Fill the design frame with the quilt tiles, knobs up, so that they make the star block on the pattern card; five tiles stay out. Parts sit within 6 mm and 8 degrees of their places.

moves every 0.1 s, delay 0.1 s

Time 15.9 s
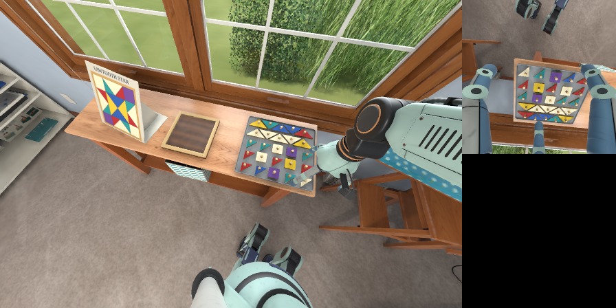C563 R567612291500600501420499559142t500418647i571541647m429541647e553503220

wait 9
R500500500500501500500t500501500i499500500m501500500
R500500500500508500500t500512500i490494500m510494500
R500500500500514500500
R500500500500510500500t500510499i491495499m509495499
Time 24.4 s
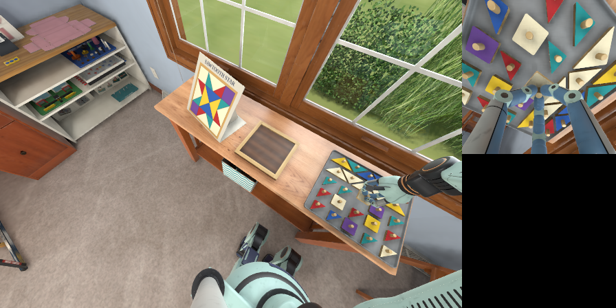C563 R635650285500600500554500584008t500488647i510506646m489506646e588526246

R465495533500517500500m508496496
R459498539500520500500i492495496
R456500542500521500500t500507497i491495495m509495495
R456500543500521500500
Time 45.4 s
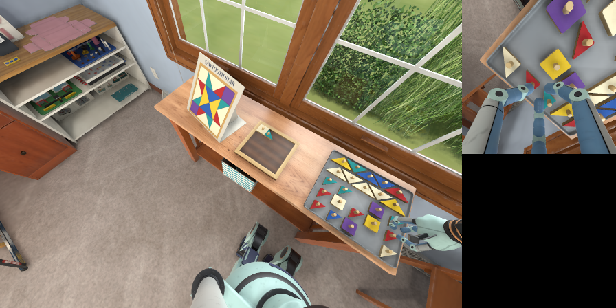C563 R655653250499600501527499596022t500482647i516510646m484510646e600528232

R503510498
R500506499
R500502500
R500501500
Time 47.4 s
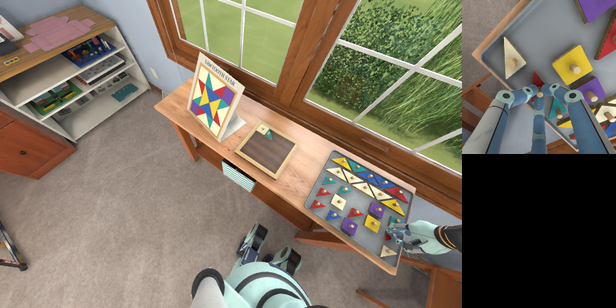C563 R657662248500600500525500597009t500489647i511506648m489507647e604532233

R500491500t500508496i491495494m510494494
R500481500
R498475502500501500500
R494474505500503500500
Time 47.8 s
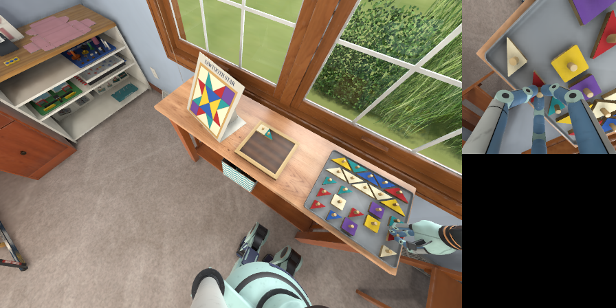C563 R657656248500600500525500597007t500490646i511506646m490506646e601528232

R484479515500506500500
R474487526500510500500
R464494535500514500500
R458498541500516500500
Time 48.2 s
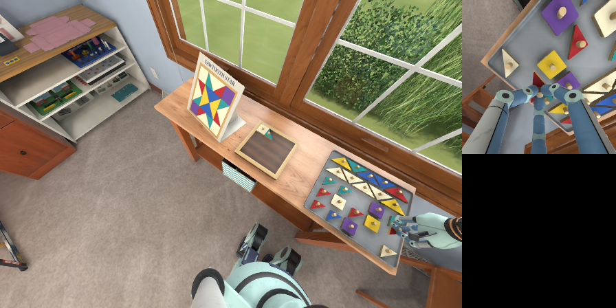C563 R648648256501600500537499593007t500490646i511506646m490506646e591522235

R456500543500517501500
R454500544500518501500
R453500544500518500500
R454500544501517500500
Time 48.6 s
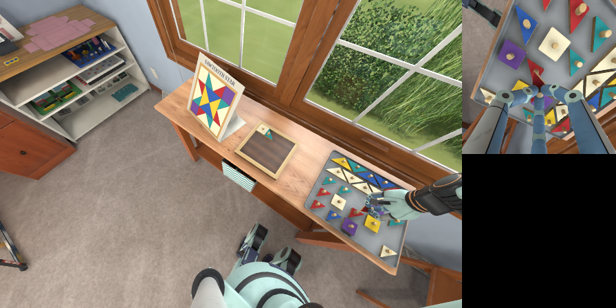C563 R628648275501600499560500580007t500490646i511506646m490506646e582520241

R454500544501518501500
R454500544500518501500
R454500545500518500500
R454501544501518500500
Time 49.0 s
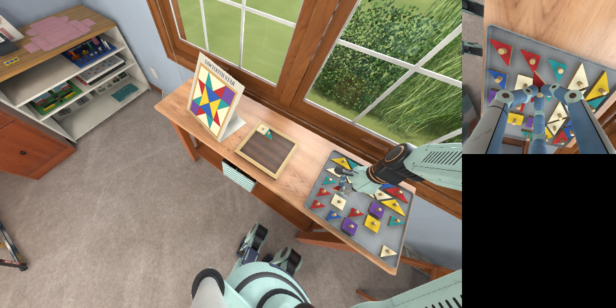C563 R607648294501600499579500561007t500490646i511506646m490506646e574520249

R454501544501518501500
R454500545501518501500
R454500545501518500500
R454501544501518500500
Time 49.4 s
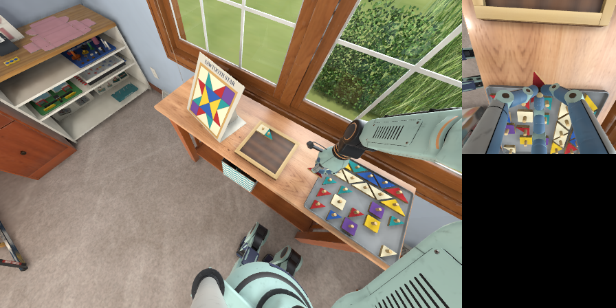C563 R586648313501600499593500538007t500490646i511506646m490506646e566524258

R454501544501517501500
R454500545501518501500
R454500544501518500500
R454501544501518500500
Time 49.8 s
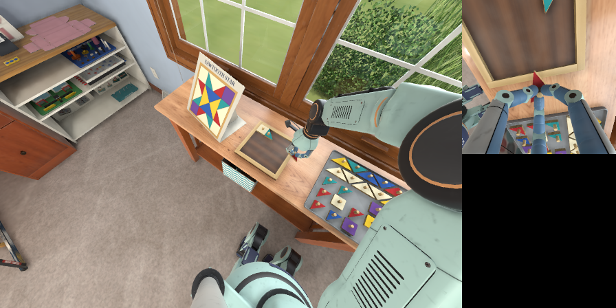C563 R566648333500600499599500511007t500490646i511506646m490506646e558531268

R455501543501517500500
R457502541501517500500
R462505537501515501500
R467509531501512501500
